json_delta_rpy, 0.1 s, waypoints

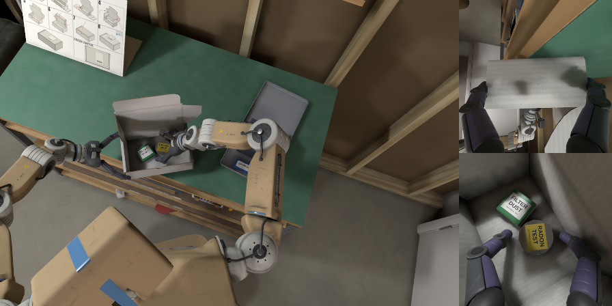R 494 -130 22, 32 47 -82, 83 -56 0, 82, tips 0 -48 146, 0 50 146. L 486 3 42, -7 -84 -53, 100 -8 0, 126, tips 0 85 138, 0 -83 140. Base. Camera -7 -122 1230, 32 -18 -93, -28 -96 9

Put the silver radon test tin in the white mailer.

{"right": {"position": {"x": -0.2, "y": -1.0, "z": 52.0}, "rotation": {"roll": 0.0, "pitch": -0.2, "yaw": -0.1}, "grip": 0.63, "thumb": {"thumb_x": 0.0, "thumb_y": -0.1, "thumb_z": 0.0}, "index": {"index_x": 0.0, "index_y": -1.8, "index_z": 0.0}}, "left": {"position": {"x": -0.1, "y": -0.1, "z": -0.2}, "rotation": {"roll": 0.0, "pitch": -0.1, "yaw": 0.0}, "thumb": {"thumb_x": 0.0, "thumb_y": -20.9, "thumb_z": 8.1}, "index": {"index_x": 0.0, "index_y": 34.3, "index_z": 9.6}}}
